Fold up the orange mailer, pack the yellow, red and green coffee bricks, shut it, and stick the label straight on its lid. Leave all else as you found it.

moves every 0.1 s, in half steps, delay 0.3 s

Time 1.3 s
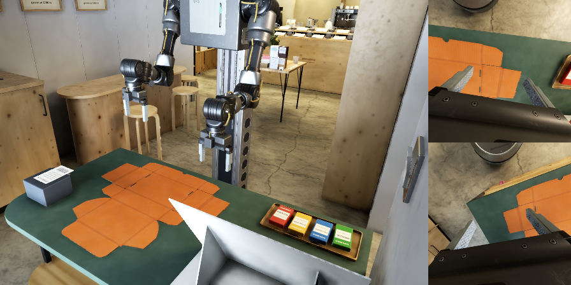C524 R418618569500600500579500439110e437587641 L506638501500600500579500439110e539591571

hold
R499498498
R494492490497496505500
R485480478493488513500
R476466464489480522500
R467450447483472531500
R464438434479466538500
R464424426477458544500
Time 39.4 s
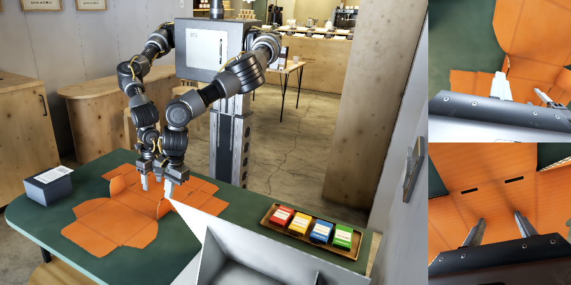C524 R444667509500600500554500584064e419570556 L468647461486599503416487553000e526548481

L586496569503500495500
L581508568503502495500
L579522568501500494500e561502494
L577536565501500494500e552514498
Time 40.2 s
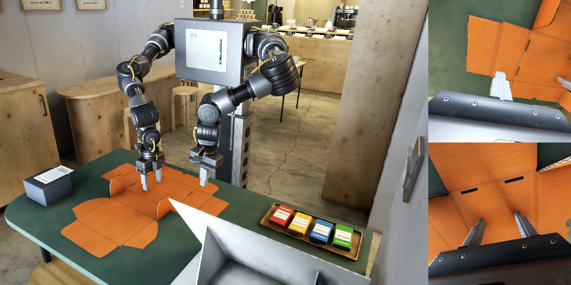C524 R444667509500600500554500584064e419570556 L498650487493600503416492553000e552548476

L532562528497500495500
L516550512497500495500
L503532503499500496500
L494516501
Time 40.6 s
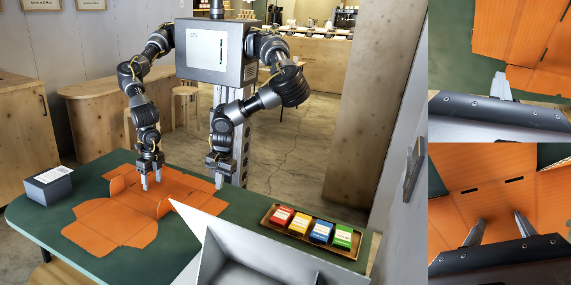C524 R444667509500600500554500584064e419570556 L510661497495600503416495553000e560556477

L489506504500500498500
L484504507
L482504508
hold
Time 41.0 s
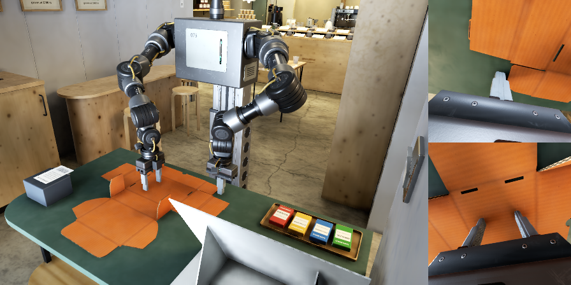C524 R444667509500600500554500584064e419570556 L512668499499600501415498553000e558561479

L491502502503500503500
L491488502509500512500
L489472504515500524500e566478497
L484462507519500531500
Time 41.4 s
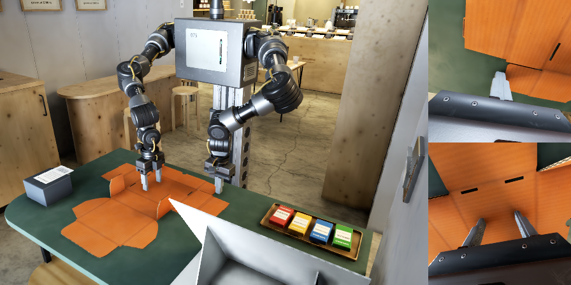C524 R444667509500600500554500584064e419570556 L510668500499600501415499553000e555562479

L479462510521500534500
L473466512521500534500
L468470513519500531500
L463474516518502527500
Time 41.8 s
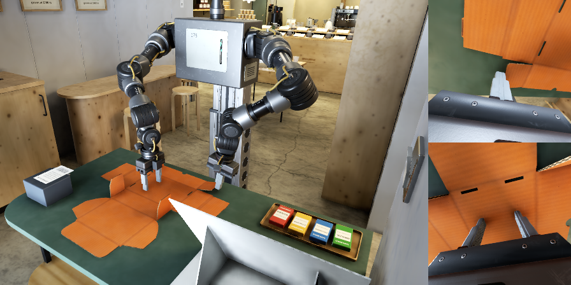C524 R444667509500600500554500584064e419570556 L509662501483598511417480552000e567559478

L458480521513500522500
L449490527504500507500
L446498529496500493500
L438510535488500481500
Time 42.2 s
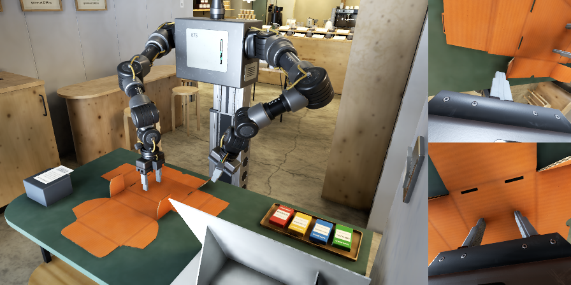C524 R444667509500600500554500584064e419570556 L504655504464590523424457549000e579558481

L433522540485500476500e357506489
L437534534487500478500
L449542527491500484500
L467540519494500490500
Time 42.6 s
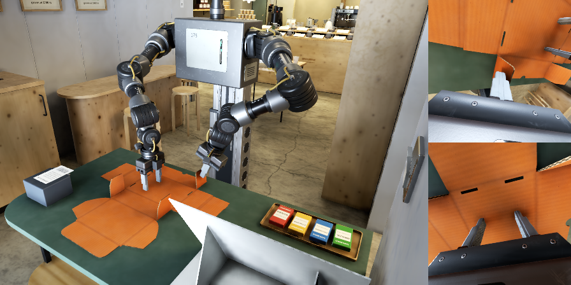C524 R444667509500600500554500584064e419570556 L492656512470594519421465550000e567560479

L481532510497500495500
L491520502499500498500
L499504498
L515476487
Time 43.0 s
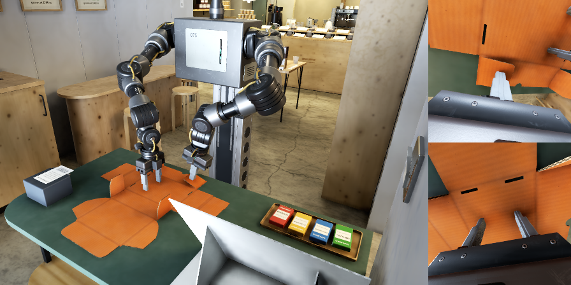C524 R444667509500600500554500584064e419570556 L483664517480597513418476552000e544564480

L532450477500500498500
L542438469499500496500
L547442466497500493500
L549446464494500490500
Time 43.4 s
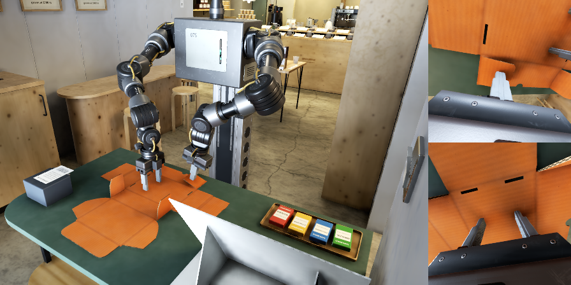C524 R444667509500600500554500584064e419570556 L485661516481597512418477552000e543564480

L549450464494500488500
L532470477
L511492490499500496500
L499502496
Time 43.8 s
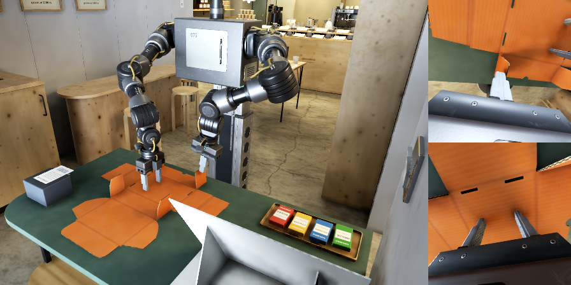C524 R444667509500600500554500584064e419570556 L495649510486599509417483553000e551553477

hold
hold
hold
L501502504500480498500e492496500
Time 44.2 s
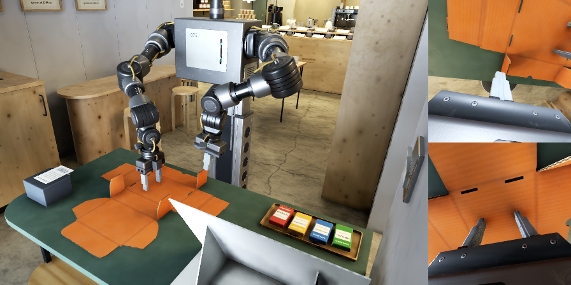C524 R444667509500600500554500584064e419570556 L498646508488599508416486553000e554549476

L502502511501458496500
L501502515501446494500
L501502515501446494500
L503502515501446494500
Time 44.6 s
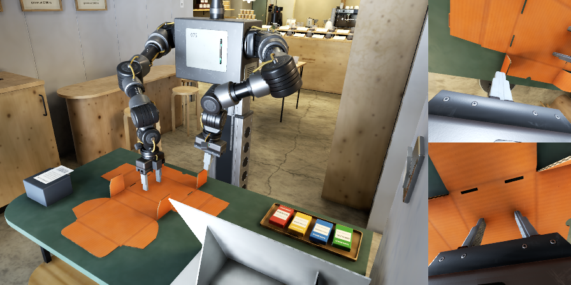C524 R444667509500600500554500584064e419570556 L498646509489599507411487544000e553549476

L503502515501446494500
L503502515503446495500
L501502515503446495500e477502503
L503502515501446494500e473498502
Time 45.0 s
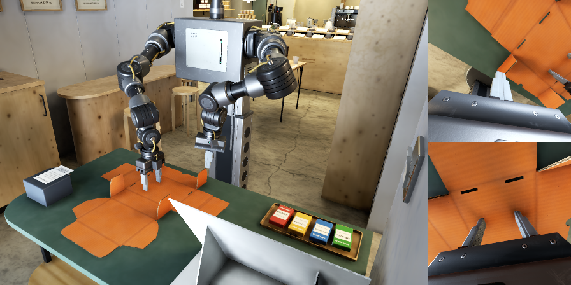C524 R444667509500600500554500584064e419570556 L499646512491600503401490506000e550550477

L503502515501446494500
L503502515501446494500
L503502515501448494500
L503502515501448494500
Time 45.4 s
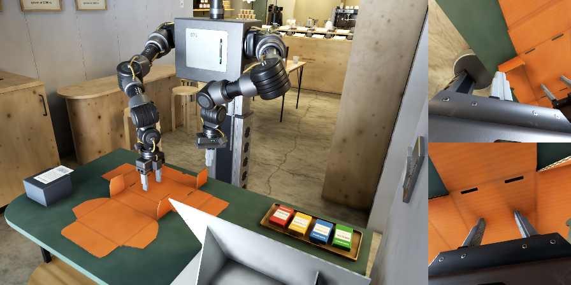C524 R444667509500600500554500584064e419570556 L500646516493600501406494467000e545551477

L503502515501446494500
L501508515501450494500
L502518511503456495500
L499544504503472497500e492528506
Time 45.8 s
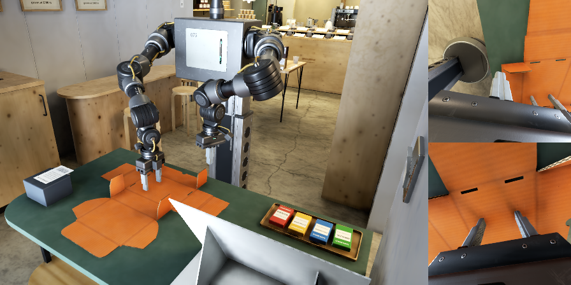C524 R444667509500600500554500584064e419570556 L501646520497600500425498434000e540552478

L497566497500486498500e498546510
L497570493e504550511
L496556491
L493518486
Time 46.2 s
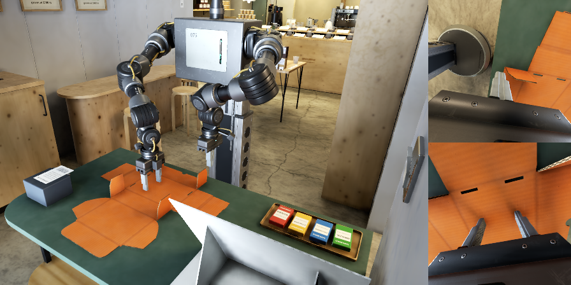C524 R444667509500600500554500584064e419570556 L501652522500600501446500416000e537556480

L488480481
L482458473
L480456471
L474460463
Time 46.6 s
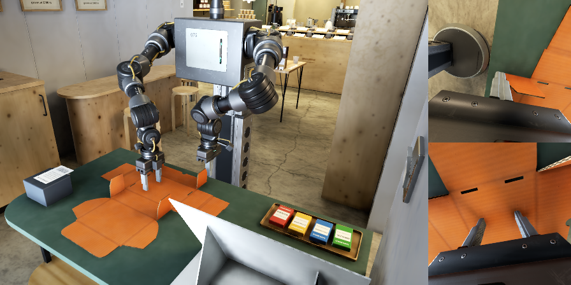C524 R444667509500600500554500584064e419570556 L500660520500600500446500416000e537563481

L470464454
L465472447
L462482444
L462494444
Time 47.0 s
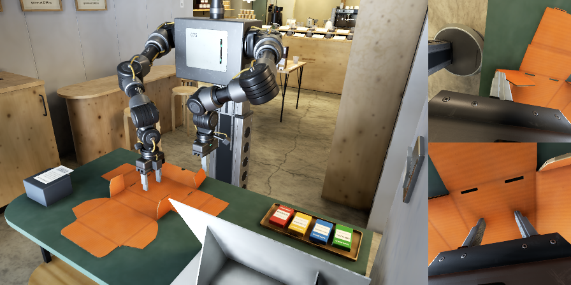C524 R444667509500600499554500584064e419570556 L497652516501600501446501416000e537556479

L463502446
L467512449e485496503
L470514452
L478492462498500501500
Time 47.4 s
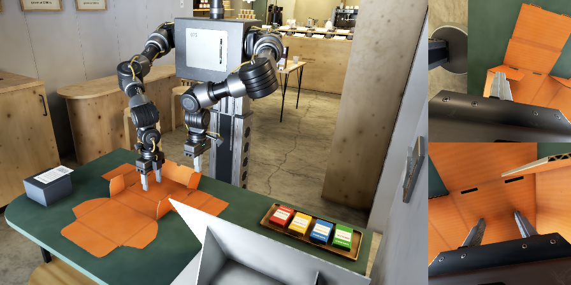C524 R444667509500600500554500584064e419570556 L489647504501600501446501416000e536551479

L483466467495500505500
L477458449490500506500
L465466428488500507500
L452482415485500511500
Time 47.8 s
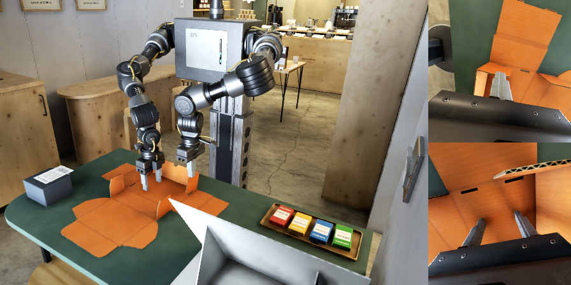C524 R444667509500600500554500584064e419570556 L484646496500600500446500416000e534550479

L445500411483500512500e483496504
L443512411479500511500e476504507
L441516410478500513500e472508508
L440518412478500513500
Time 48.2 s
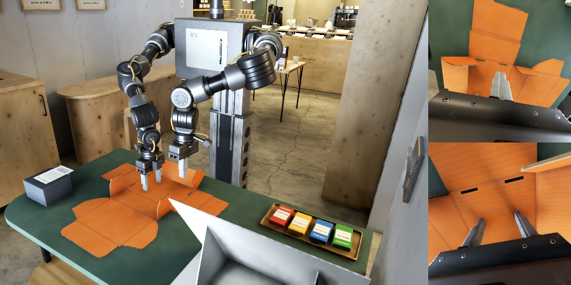C524 R444667509500600500554500584064e419570556 L476640481493599490447488416000e534545478

L439518410478500513500
L447526420483500512500
L458538435488500509500
L474556461495500503500
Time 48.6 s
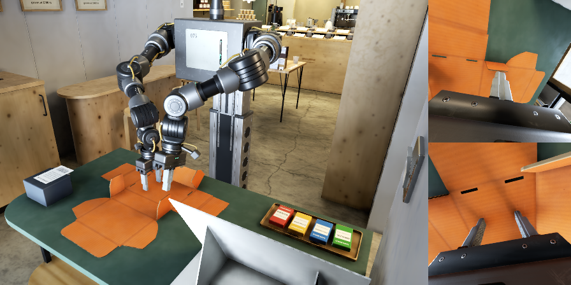C524 R444667509500600500554500584064e419570556 L464643463484596476449471419000e529546480

L491570486503500497500
L500570500
L501558504502500499500
L506518510
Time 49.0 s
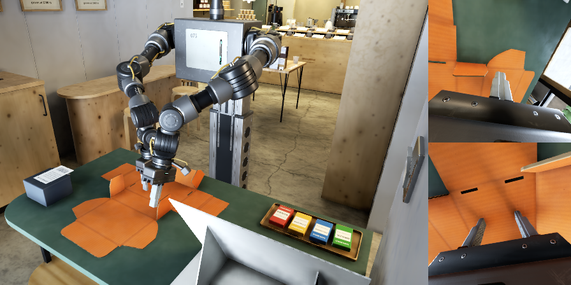C524 R444667509500600500554500584064e419570556 L456652452480593470450464421000e522554484

L510484517e519478488
L512474519498500501500e526472484
L510476517493500504500e528476484
L509478516492500506500
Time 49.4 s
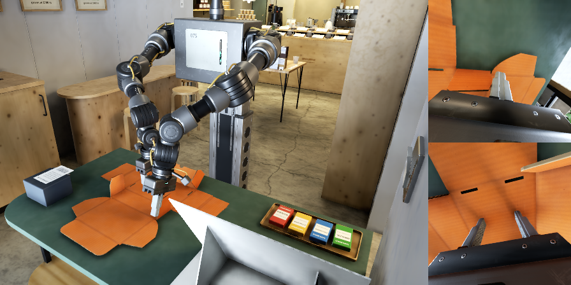C524 R444667509500600500554500584064e419570556 L457659453482594471450466421000e519560486

L510478517493500504500
L514474528495500503500
L522470538498500501500
L528472548
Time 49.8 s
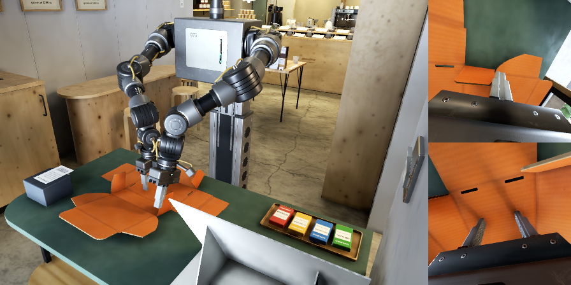C524 R444667509500600500554500584064e419570556 L459653457478592467451460422000e525555483

L531482552
L530494554
L531504552
L530514548e511506498
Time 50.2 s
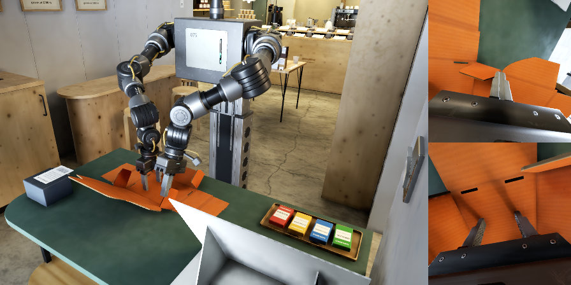C524 R444667509500600500554500584064e419570556 L464647465477590464452457424000e531551480

L525522543e506510499
L516530528e501518502
L509534514e499520504
L501528502
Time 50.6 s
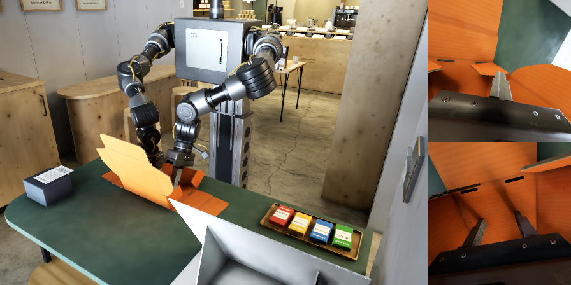C524 R444667509500600500554500584064e419570556 L470647475477590464452457424000e535551479

hold
L496518491
hold
R501516502
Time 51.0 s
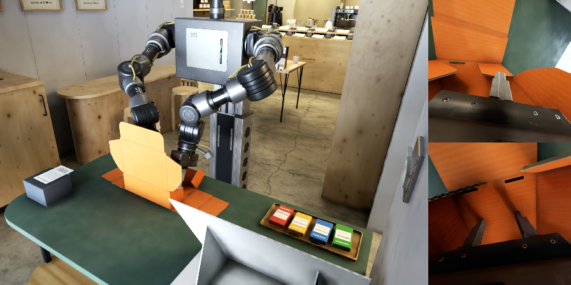C524 R444667509500600499554500584064e419570556 L473650479477591465452458423000e535553479

R499494504
R497466505500500500500
R488434506498500501500
R485418513493500504500
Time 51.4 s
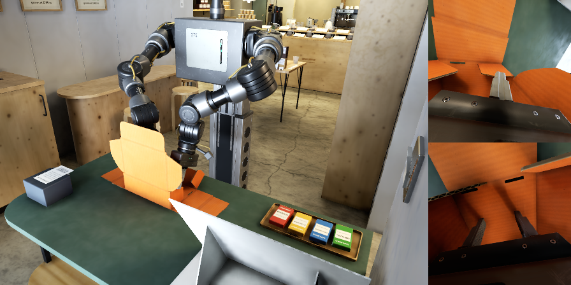C524 R444667509500600500554500584064e419570556 L473650479477591465452458423000e535553479

R483414519490500506500e439432508
R482418526490500506500e445414506
R483434545490500508500e448424512
R487454565490500508500e453436516
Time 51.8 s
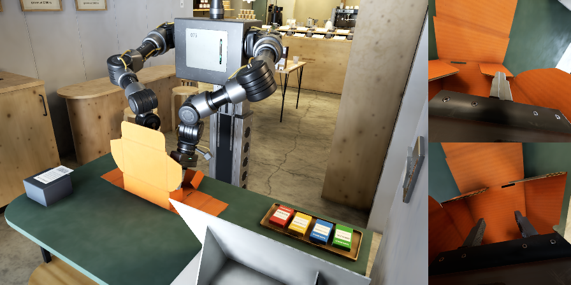C524 R442652512498600496554505584064e410563558 L472650478477591465451458423000e535553479

R491478582490500508500e461450516
R494498589490500506500e474464513
R501522576495500505500
R505540559497500503500
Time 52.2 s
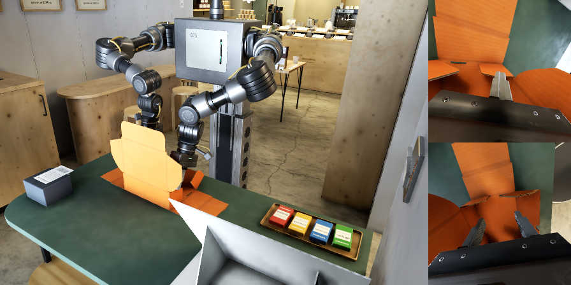C524 R440640523492599487554515583064e399548560 L472650478477591465451458423000e535553479

R507550532
R500546508
R490520483
R479494466
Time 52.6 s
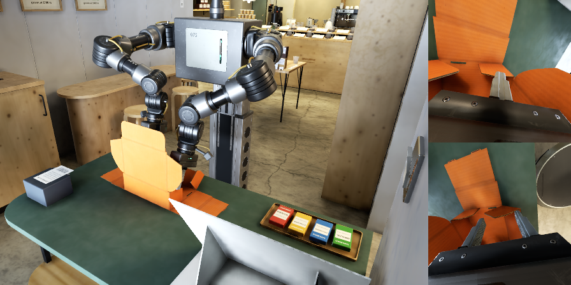C524 R440645538489598482553521582064e396547562 L472650478477591465451458423000e535553479

R473484457
R472488452
R471496450
R470502452
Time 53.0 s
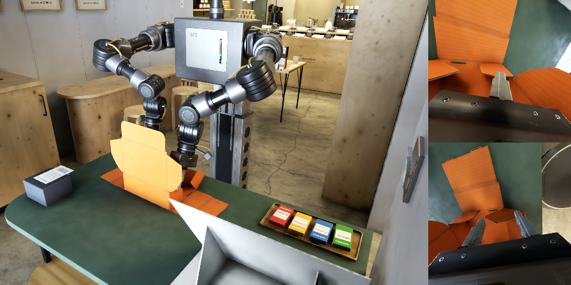C524 R438647535489598482553521582064e395550563 L472650478477591465451458423000e535553479

R474508461502500499500
R482512471505500495500
R487514476507500496500
R489516479507500496500
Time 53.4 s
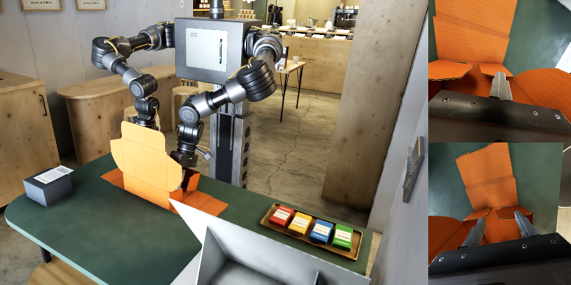C524 R432646525489598483553520582064e394548564 L472650478477591465452458423000e535553479

R490522483510500494500
R493528486514500491500
R494532488517500490500
R498534491514500491500 L499512496
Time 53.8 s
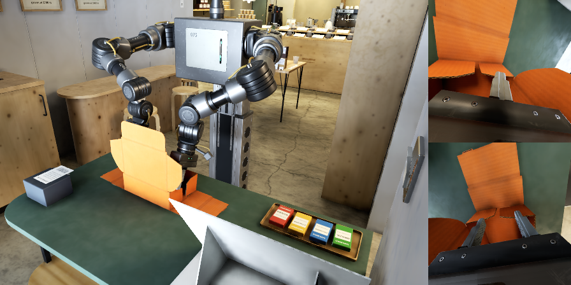C524 R429648521493599489553513583064e394549563 L472650478477591465452458423000e535553479

R501530496509500496500 L497496495
L497478495500504498500
L510468494503514495500
R501524502 L528472492505524489500
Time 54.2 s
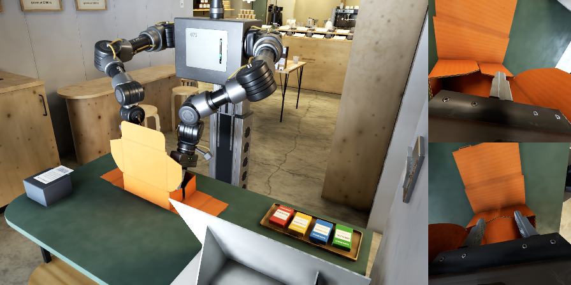C524 R428650519501600500554500584064e397551562 L472650478477591465451458423000e535553479

L550482489506534483500
L560488489509540479500
L564490488509542479500
L564490488509542479500e547466492
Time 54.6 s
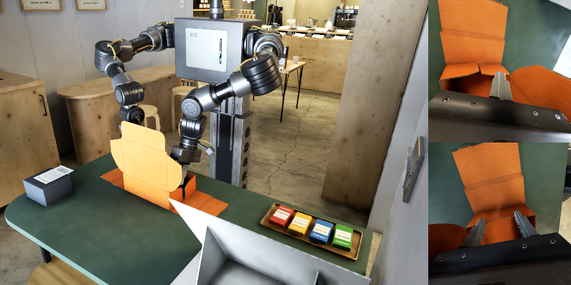C524 R428650519501600500554500584064e397551562 L476644478478593469440462429000e539548478

L567490487509544478500e538462495
L560492489509540478500
L537496492507524487500
L514500495503510495500
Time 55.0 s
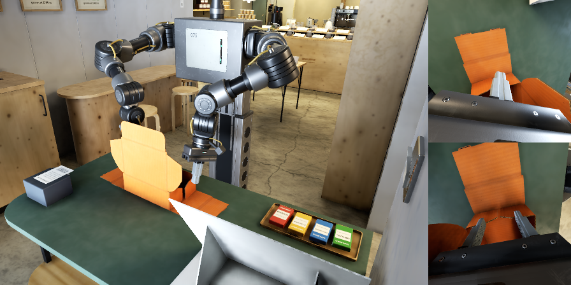C524 R428650519500600500554500584064e397551562 L490641475485597480416477450000e549542476

hold
hold
L510520482503526497500
L526540467504554491500
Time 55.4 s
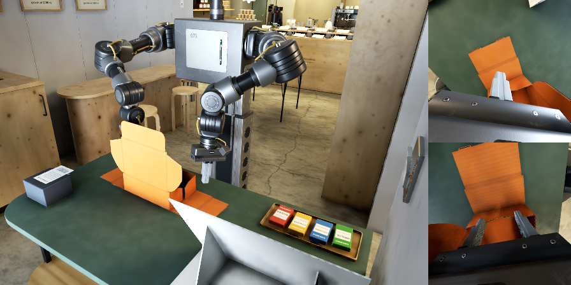C524 R428650519500600500554500584064e397552562 L497640475490599486408486464000e554538476

L536548461507564489500
L534548461507566489500e516532502
L533548463507568489500e510536502
L533548463507568489500e500538502
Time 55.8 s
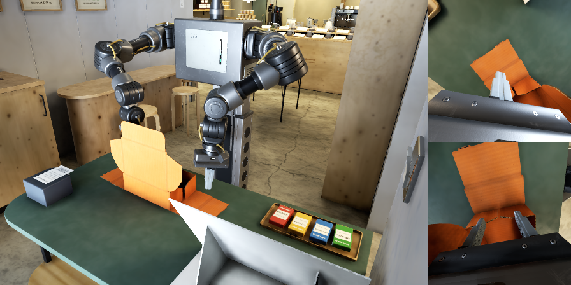C524 R428650519500600500554500584064e397552562 L501645471492599490401491487000e555539476

L531548466506560491500e489530502
L526550469504552493500e483522504
L517552479501536494500e480526506
L507554489501518496500e482542506
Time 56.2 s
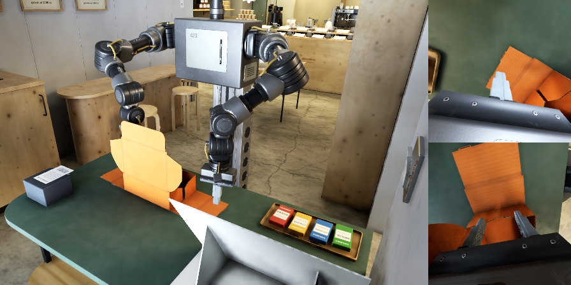C524 R428650519500600500554500584064e397551562 L508655463497600498406497534000e557546476

L501546496500508498500e492540506
L494530499e497528505
L486514505
L481506510
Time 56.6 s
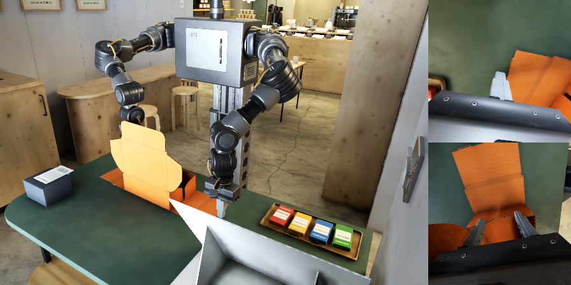C524 R428650519500600500554500584064e397551562 L512666460500600501416500554000e553553477

L484506509
L491504502503500503500
R502524500500500500500 L492496500509500512500
L492486500517500524500
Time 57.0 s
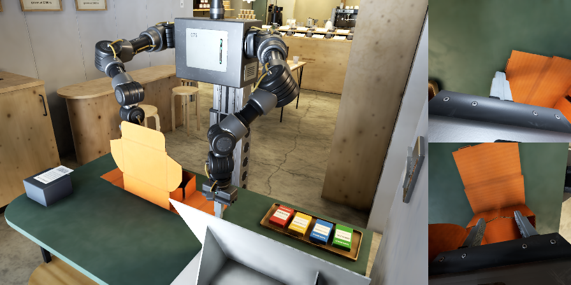C524 R428650519500600500554500584064e397551562 L509668461500600500416500555000e551557478

L491476502519500531500
L491472502521500534500
L486468505531500544500
L482464506538500556500
